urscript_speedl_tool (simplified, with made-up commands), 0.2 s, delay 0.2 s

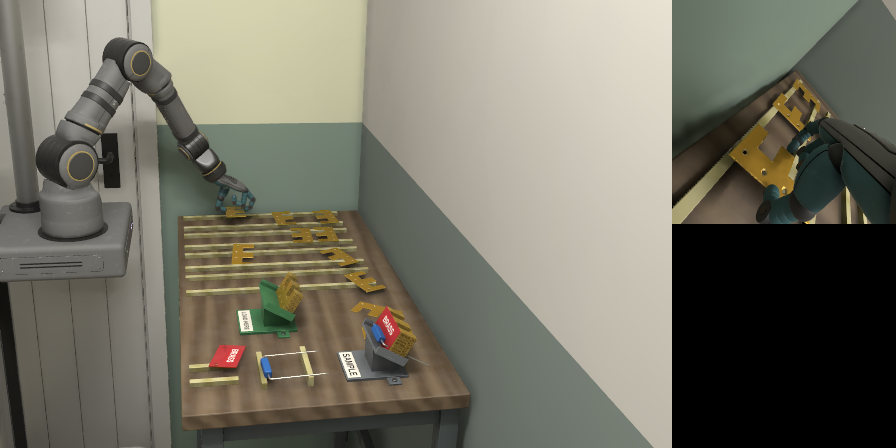R -243 742 2011, -2 100 0, 98 1 18, 28, tips 14 12 91, 13 68 91, 5 37 53. Base. Camera 1626, 1 36 93, 100 -3 0

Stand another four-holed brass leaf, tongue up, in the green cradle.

speedl(in_tool([-0.040, 0.037, -0.014, 0.00, 0.00, 0.00]), a=5)
rq_move(213)
set_thumb([0.000, 0.000, 0.000])
set_index([0.000, 0.000, 0.000])
set_middle([0.000, 0.000, 0.000])
set_base([0.000, 0.000, 0.00])
